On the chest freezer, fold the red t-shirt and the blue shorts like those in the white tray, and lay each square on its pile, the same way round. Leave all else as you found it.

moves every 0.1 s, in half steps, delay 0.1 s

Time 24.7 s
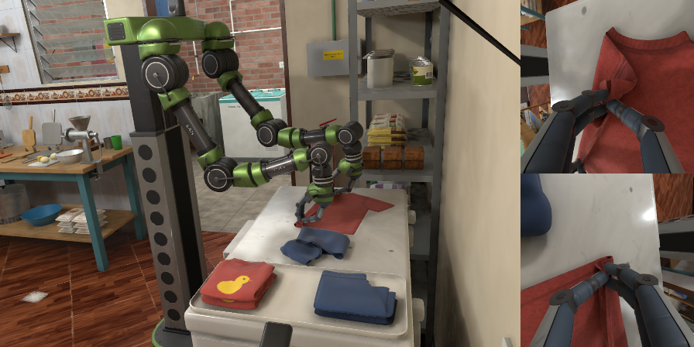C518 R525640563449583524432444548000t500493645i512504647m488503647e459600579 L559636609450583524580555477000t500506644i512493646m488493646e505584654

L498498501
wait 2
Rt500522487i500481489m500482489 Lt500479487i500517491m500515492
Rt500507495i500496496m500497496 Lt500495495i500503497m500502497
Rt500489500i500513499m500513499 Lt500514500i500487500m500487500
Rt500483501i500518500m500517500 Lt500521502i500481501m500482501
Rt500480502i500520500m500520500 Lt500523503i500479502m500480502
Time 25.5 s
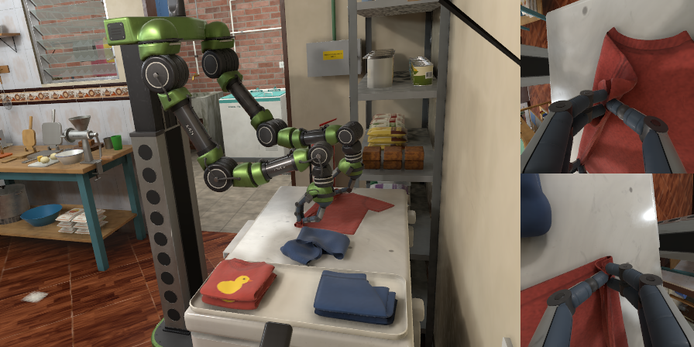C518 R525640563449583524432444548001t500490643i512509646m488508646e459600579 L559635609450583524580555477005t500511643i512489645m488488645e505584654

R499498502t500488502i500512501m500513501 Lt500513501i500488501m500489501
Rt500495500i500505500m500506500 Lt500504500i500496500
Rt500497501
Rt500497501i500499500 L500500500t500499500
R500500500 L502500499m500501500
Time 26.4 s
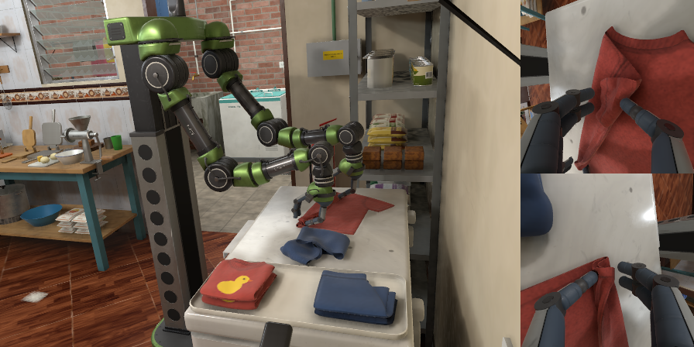C518 R525640563449583524432444548028t500478645i512523646m488523646e459600579 L560636609450583524580555477036t500527645i512474646m488475646e506584654

R505500497 L507500498
R505500497t500495502 L507500498
R504500499t500494502 L507500498
R504500499 L505500497
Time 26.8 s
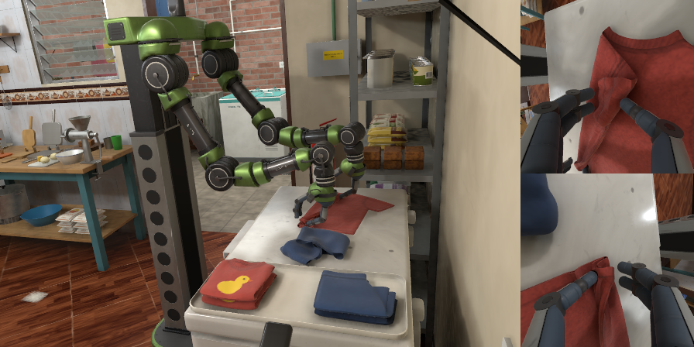C518 R526640562449583524432444548029t500477645i512523646m488523646e460600579 L561636608450583524580555477035t500527645i512474646m488475646e507583653

R504500499 L504500499
R504500499 L504500499
R502500499 L504500499
Rt500494501 L504500499
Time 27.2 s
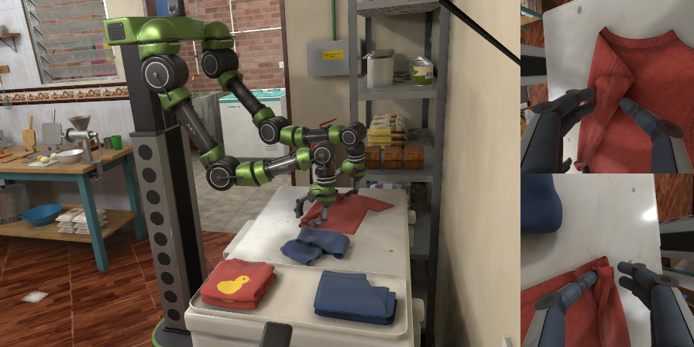C518 R527639562449583524432444548029t500476646i512523646m488523646e461599578 L562636608450583524580555477035t500527645i512474646m488475646e508582653

R500502500
hold
hold
R500500500499500498500t500500501i500497500m500497500
R500498500t500504499i500497499
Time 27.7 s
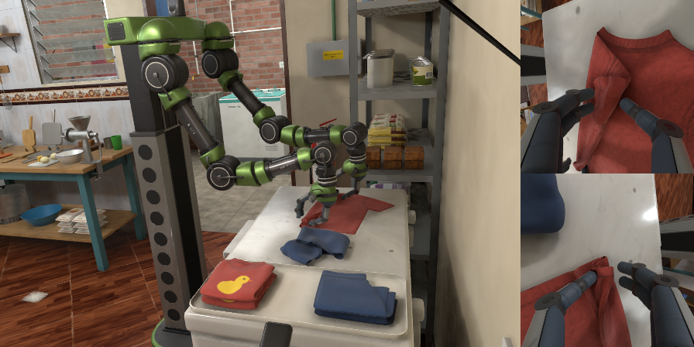C518 R527639561449583524432444548030t500476646i512523646m488523646e461599578 L562636608450583524580555477035t500527645i512474646m488475646e508581652

R500494500497500495500t500502500i500498500 L500496500
R498490501497500495500t500506498i500496499m500497499 L500494500
R497486503496500491500t500511496i500492498m500492498 L500490500501500498500
R497484503495500488500t500502500i500499500m500499500 L498488501
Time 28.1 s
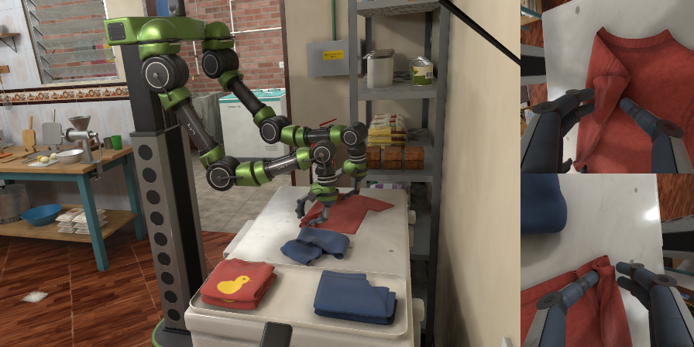C518 R528639561451584523431446549024t500479645i512520646m488520646e461599578 L563636607450583524580555477035t500527645i512474646m488475646e508581652

R497486503494500486500t500496501i500502501m500501501 L499486502499500498500
R498488501492500483500 L500486500499500498500
R495492503491498481500t500496501 L502486501497500495500
R493494504488498476500 L504484499
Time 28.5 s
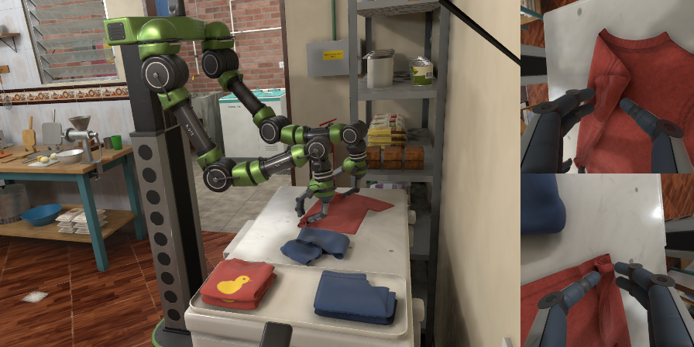C518 R528637561457588521427453550021t500480645i512519646m488519646e457601580 L563634607451584524581554476035t500527645i512474646m488475646e508581652

R490496506487498472500 L504482499497500495500
R490498507486498469500 L505482497497500495500
R488498507486498469500 L507482498497500495500
R487498509486498469500 L507482498498500493500
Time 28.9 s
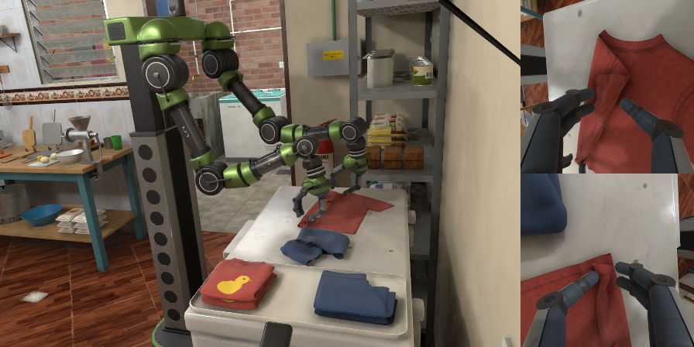C518 R527636562470594514421467552023t500479645i512520646m488519646e449604582 L564632607453585523582552476035t500527645i512474646m488475646e508581652

R487498509486498469500 L509484496496500493500
R487498509486498469500 L509486496496500491500
R487500509488498470500 L510488494496500491500
R487500509487498472500 L512488495496500491500
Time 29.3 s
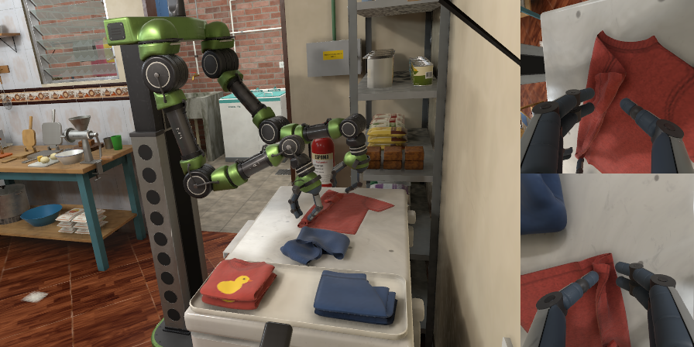C518 R526636563487599506416486553023t500479645i512520646m488519646e438607585 L566630606456587521584548475035t500527645i512474646m488475646e508582652

R490500507487498472500 L512488495496500491500
R492500506485498471500 L514486494494500490500
R495504505487500473500 L514488494494500490500
R496508505490500476500 L515488492494500490500
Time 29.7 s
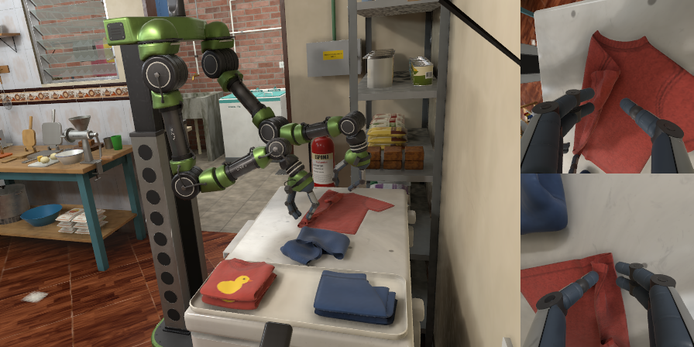C518 R525637563503600498415504553023t500479645i512520646m488519646e427608588 L568628605461590519586543474035t500527645i512474646m488475646e507582652

R497510503491500481500 L515490492496500491500
R497512503491500481500 L517488492496500491500
R497510503491500481500 L517490492494500490500
R497510503492500483500 L517490492494500490500
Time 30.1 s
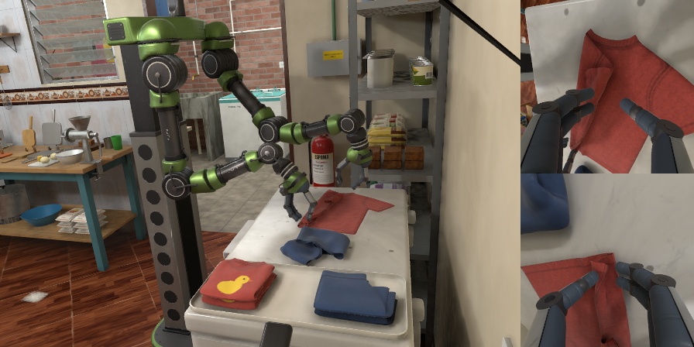C518 R525638564515599493416517552023t500479645i512520646m488519646e419608589 L571626603466592517588538473035t500527645i512474646m488475646e507581652

R499504502495500488500 L517490492494500490500
L517490490496500491500
R504500499 L517492490496500491500
R507500498 L517494490496500491500
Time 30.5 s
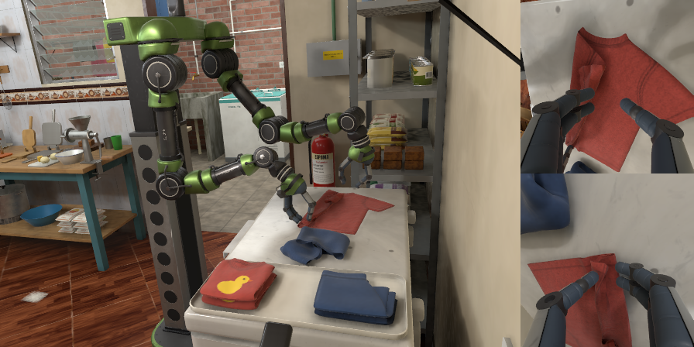C518 R525639564523597489418525551023t500479645i512520646m488519646e414608590 L574625602471595514590532472035t500527645i512474646m488475646e508581652

R512500495 L517494490494500490500
R514498494 L517494490494500490500
R517498492 L517494490494500490500
R519498493 L517494490494500490500
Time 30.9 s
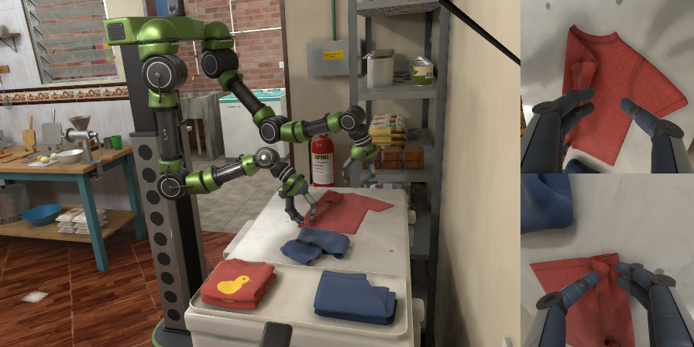C518 R527640563523597489418525551023t500479645i512520646m488519646e415608590 L577624600475596512592527471035t500527645i512474646m488475646e508581652

R519498491 L517496492496500491500
R522498489 L517498492496500491500
R524498488 L517498492496500491500
R526500489 L517498492496500493500
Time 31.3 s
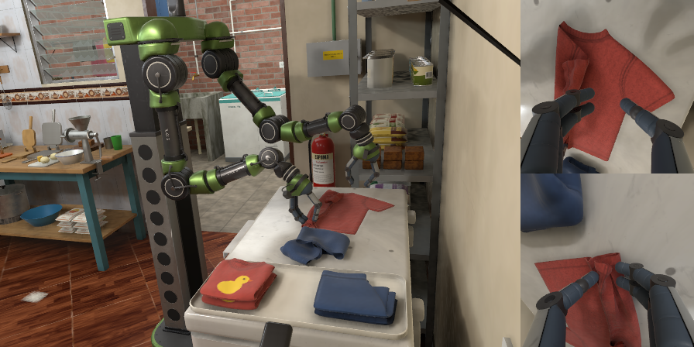C518 R530639561523597489418525551023t500479645i512520646m488519646e419608589 L580624598480598510593522471035t500527645i512474646m488475646e508580651

R528498489 L517498492496500493500
R528498489 L517500492496500493500
R528498487 L515500492496500493500
R528498487 L515500492496500493500
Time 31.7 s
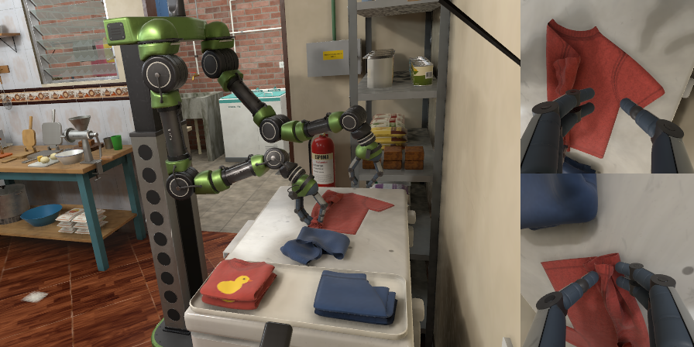C518 R534640559523597489418525551023t500479645i512520646m488519646e424608588 L583624596485599508594517470035t500527645i512474646m488475646e509580651

R528498487 L515498492496500493500
R528498487 L517500492496500493500
R528496487 L517500492496500493500
R529492485501500502500 L517502492496500493500
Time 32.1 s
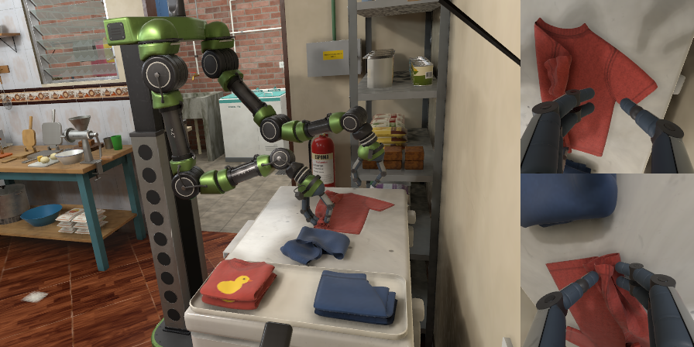C518 R539639557523597489418525551023t500479645i512520646m488519646e429608587 L586624595489599505595513470035t500527645i512474646m488475646e509579651

R531484484502500507500 L517502492496500491500
R532478482504500509500 L517502492496500491500
R534474481504500509500 L517502492
R536472481504500509500 L515502492498500493500
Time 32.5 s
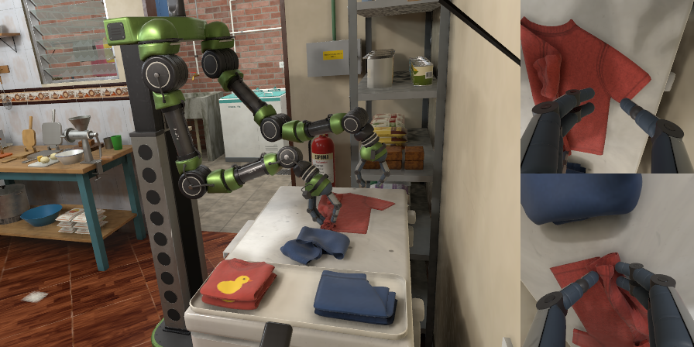C518 R544638554520598490417522552023t500479645i512520646m488520646e436607586 L589625593493600503595508470035t500527645i512474646m488475646e510579650

R537472479506500510500 L515502492498500493500
R534474481507500512500 L512502493496500493500
R534474481506500514500 L510502494
R534476482506500514500 L509502496497500495500
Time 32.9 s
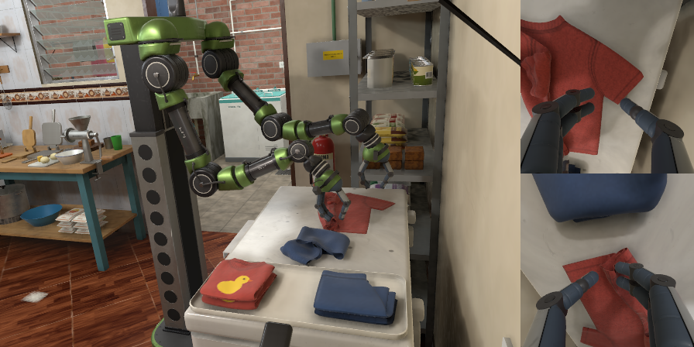C518 R550634551514599493416516552023t500479645i512520646m488520646e446605583 L592625591497600502595504470035t500527645i512474646m488475646e510578650

R534476482506500514500 L507502496
R532476482506500514500 L507502498499500496500
R528478483506500514500 L505502497
R523482486505500512500 L504500499499500498500
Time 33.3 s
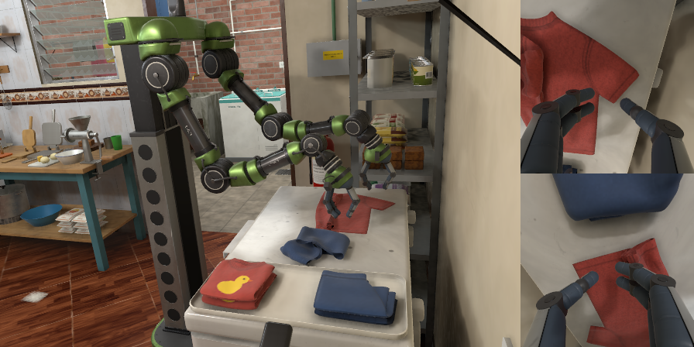C518 R556630548506600497415507553023t500479645i512520646m488520646e457601580 L594626590499600501595502470035t500527645i512474646m488475646e510577650

R517486490504500507500
R510490494503500505500 L500498500
hold
R500496500
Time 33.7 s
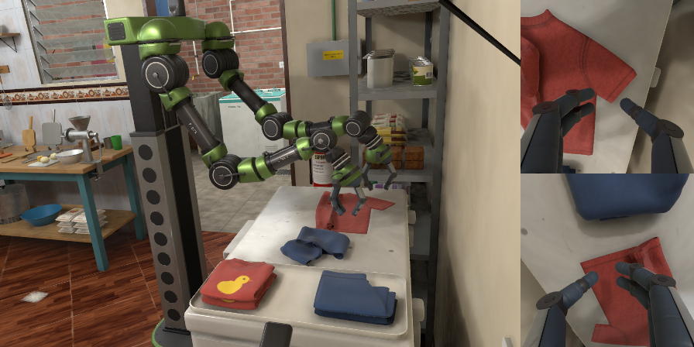C518 R559628545500600500415500553023t500479645i512520646m488520646e464598577 L595626590500600501595501470035t500527645i512474646m488475646e511577649

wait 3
R499498502
L499498504
hold
hold
R497498503t500492500i500508500m500508500 L496498501
R495498505499500498500 L494498500
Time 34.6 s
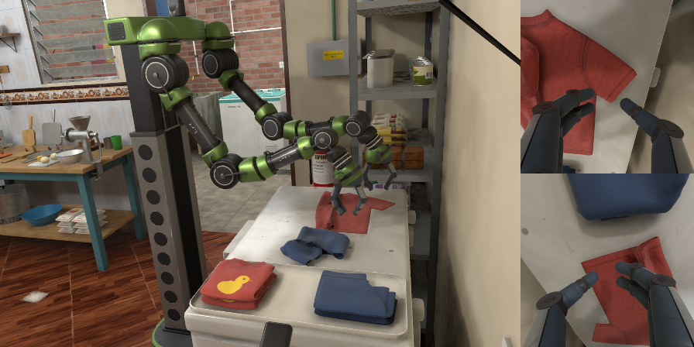C518 R559628545500600500415500553023t500479645i512520646m488520646e465597577 L595626590500600500595500470035t500527645i512474646m488475646e511577649

R490498506497500495500 L489498495
R485498508496498493500m500504500 L484500491
R478498511496498491500 L475500487
R474500511494498490500i500501500 L469502483
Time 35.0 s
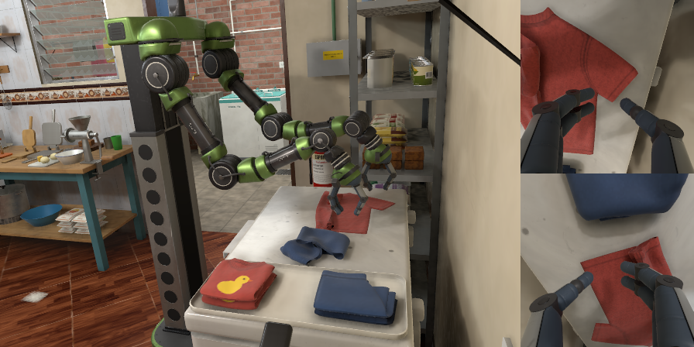C518 R559628546502600499415502553038t500471645i512527647m488527646e463598578 L594626589500600500595501470035t500527645i512474646m488475646e510577649

R472498513494500486500 L466504482498498499500
R469500514492500485500 L464506480
R467500516492498483500 L462508479
R467500516492498483500 L463506477
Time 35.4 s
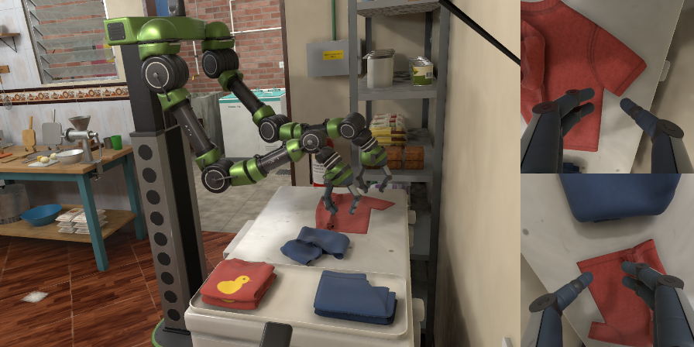C518 R555628547509600496415510552040t500471645i512528647m488528647e455602580 L589627586500600500595500470035t500527645i512474646m488475646e507579649

R469500514492498483500 L464508480500498500500
R472500513490500483500 L466510480
R474500511490500483500 L467512483
R474500511490498483500 L471512484
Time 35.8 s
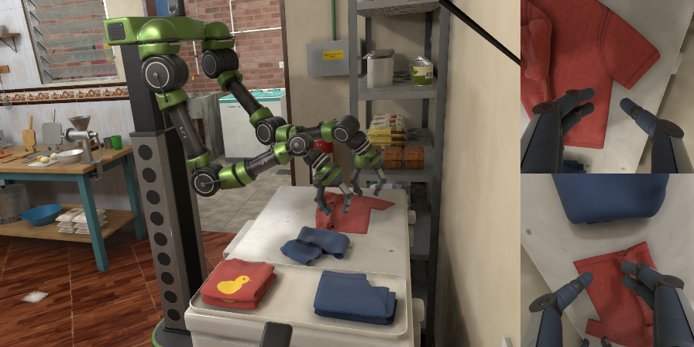C518 R550628550518598491416520550040t500471645i512528647m488528647e446605583 L583629582500600500596500471035t500527645i512474646m488475646e504581647

R476502512492498483500 L473512486500498500500
R476502510492498483500 L475512485
R481502509492498483500 L477514487
R481502509492498483500 L480514490
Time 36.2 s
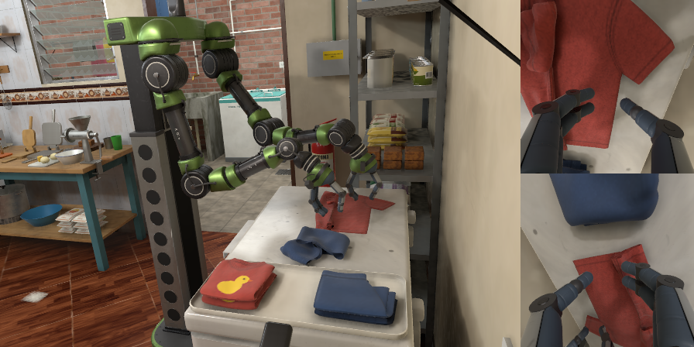C518 R546628551527595487418530548040t500471645i512528647m488528647e436607585 L579631580500600500596500472035t500527645i512474646m488475646e502582647

R483502508490500483500 L481514493
R485504508490500483500 L485514494500498500500
R487504509492500483500 L487516494
R490506507494498486500 L489516495
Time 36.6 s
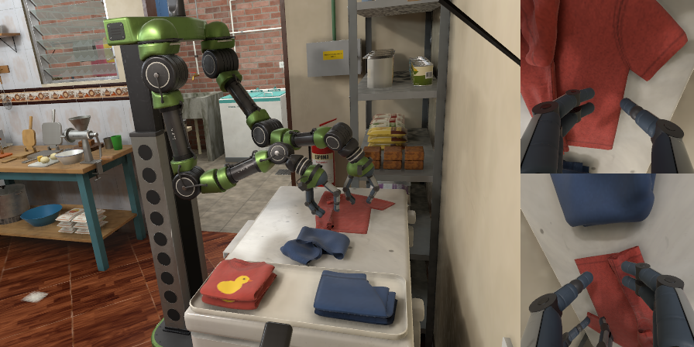C518 R544629552536592482421540546040t500471645i512528647m488528647e428608587 L576633578500600500596500472035t500527645i512474646m488475646e500583646

R490516506 L490516497
R493528504 L492518498
R495536505499500498500 L494520498
R495538503 L494522498
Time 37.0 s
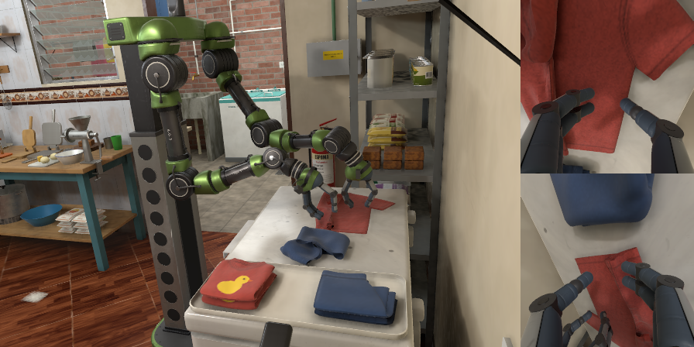C518 R543631553542589480423546545040t500471645i512528647m488528647e423608588 L575636577500600500596500473035t500527645i512474646m488475646e499583646

R497534503 L496522501
R497528503 L496520501
R498520501 L498518501
R498514501 L498514501
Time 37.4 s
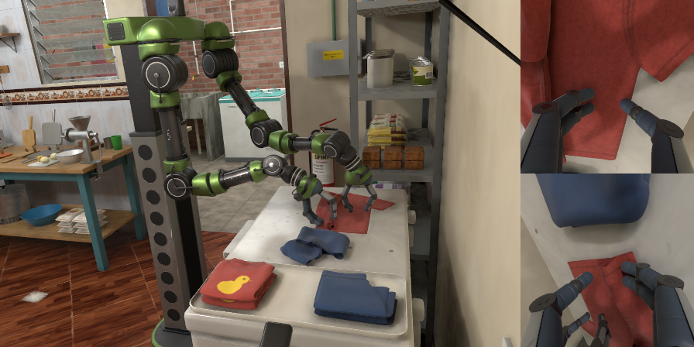C518 R542637553542588480424547544040t500471645i512528647m488528647e421608589 L574640576500600500596500473035t500527645i512474646m488475646e499583646

R499508502 L498508501
R499504502 L498506501
hold
hold
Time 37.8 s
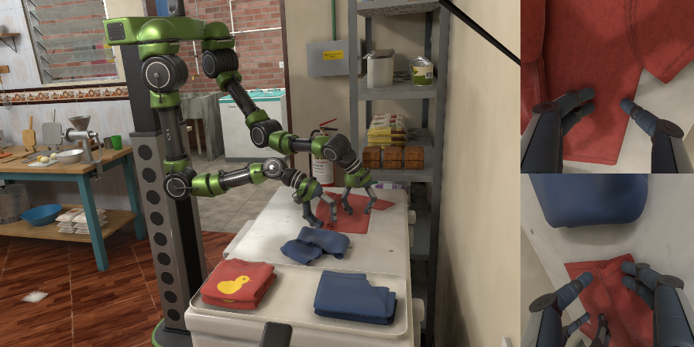C518 R542639553542588480424547545039t500471645i512527646m488528646e421608589 L574642576500600500596500473035t500527645i512474646m488475646e499583646

R499502502 Lm500499500
hold
Ri500502501
Lt500499501m500499501
Rm500501501 Li500501501
R498502501i500503501
R493502502
R491502504m500502501
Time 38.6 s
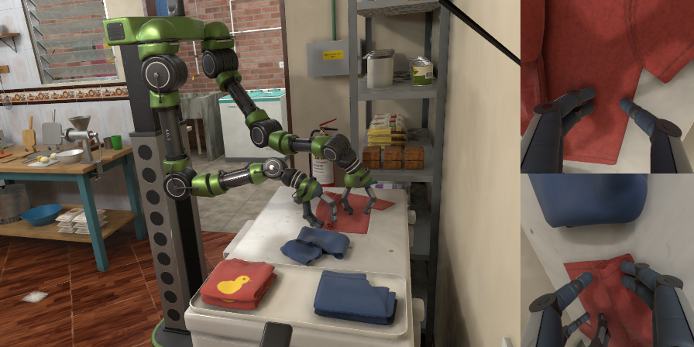C518 R542639553542588480424547544039t500471645i512527646m488527647e421608589 L574642576500600500596500473035t500526646i512475647m488474647e499583645

R486502504i500504501
R484502506
R481502507m500503500 Lt500500499
R481502507i500505501
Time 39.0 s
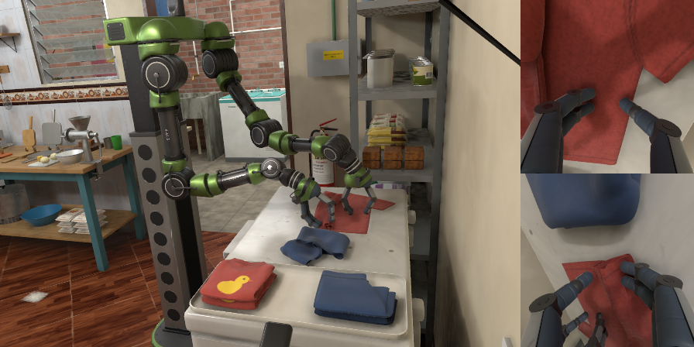C518 R540639553542588480424547544038t500471645i512527647m488527647e419608589 L574642576500600500596500473034t500526646i512475647m488474647e499583645

R481502507m500504500 Lt500501499
R481502507 Li500500499
R481502507i500506501
R481502507
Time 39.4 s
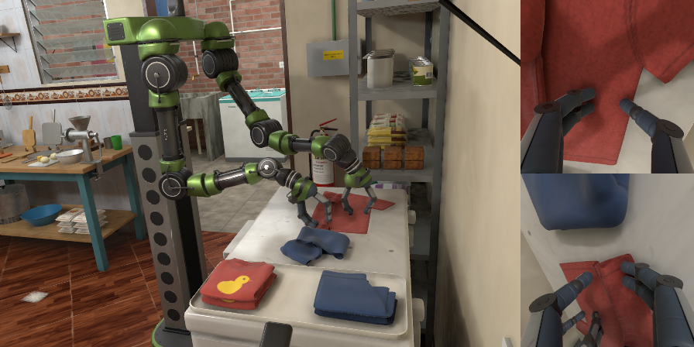C518 R538639554543588480424547544039t500471645i512527647m488528646e417608590 L574642576500600500596500473035t500527645i512475647m488475647e499583645

R481502507 Lt500500501i500499500m500499500
R481502507
R482502505
R482502505
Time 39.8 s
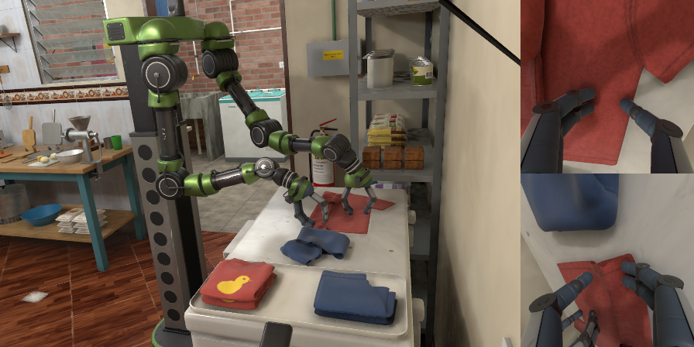C518 R535639555542588480424547544040t500471645i512528647m488528646e414608590 L574642576500600500596500473035t500526646i512475646m488475647e499583645

R484502504
R486502504
hold
hold
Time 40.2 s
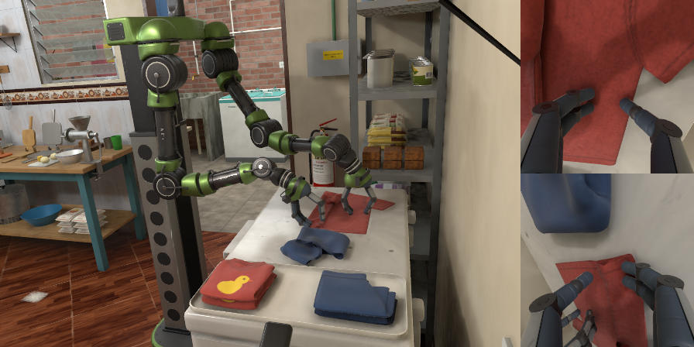C518 R533639556542588480424547544040t500471645i512528647m488528646e412608591 L574642576500600500596500473035t500526646i512474646m488474647e499583645

Ri500505501 Li500500501
Rm500502501
hold
Lt500501500
Rt500504500i500498500m500497500 Lt500495500i500505500m500504500
Rt500510500i500496500m500495500 L499500502i500506500m500505500
R498498501t500504500i500495500m500495500 L499498502t500495500m500505500
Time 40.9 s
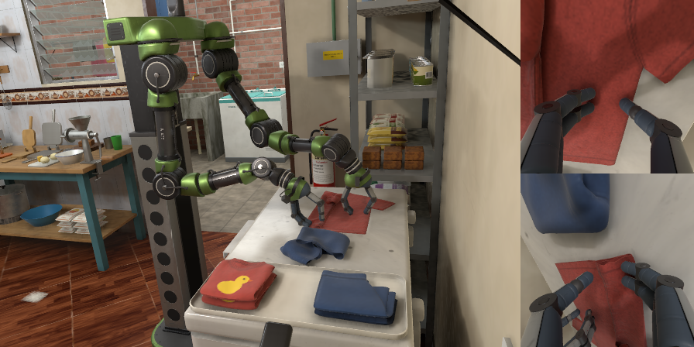C518 R533639556542588480424547544037t500473645i512527647m488527647e411608591 L574642576500600500596500473032t500525646i512476647m488476647e499583645

R499492502t500504500i500495500m500495500 L499494502t500499500i500502500m500501500
R500484500t500503500i500496500m500495500 L499490504t500489496i500509497m500508497
R500478500i500495500m500495500 L499484504t500481493i500515495m500514496
R500472500t500502499i500498499m500498499 L497480503m500513496
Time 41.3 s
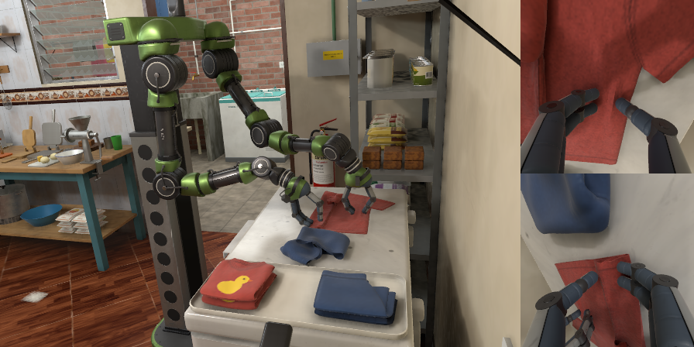C518 R533638556542588480424547544025t500479645i512521646m488521647e411608591 L574641576500600500596500473018t500517644i512483646m488481645e499583645

R499472502t500509497i500493498m500493498 L499474504t500507503i500495502m500497502
R502472501501500502500t500502500i500499500m500498500 L499474504
R509476498502500507500t500506498i500495499m500495499 L501476504
R509484498t500496502i500501501m500502501 L501482504
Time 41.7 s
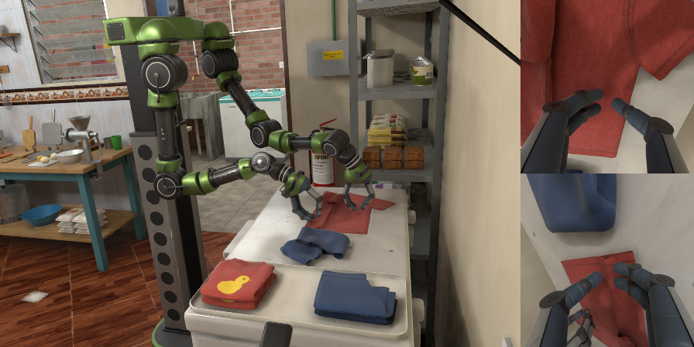C518 R533634556542589480423546545015t500484644i512517646m488516646e412608590 L574638577500600500596500473016t500517645i512483646m488483646e499583646

Ri500501501
R499496502501500502500
hold
hold
